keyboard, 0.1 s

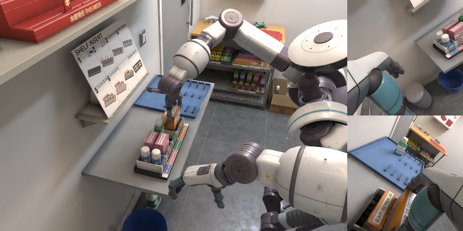R -4 818 1112, 0 100 0, 29 0 96, 98, tips 21 -1 154, 30 118 156, 6 118 154. L 75 710 511, 0 100 0, 95 0 -33, 119, tips 22 14 152, 30 -130 154, 6 -130 154. Base. Camera 972, 0 61 80, 100 0 0

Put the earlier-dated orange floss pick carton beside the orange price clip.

R> f13 x15
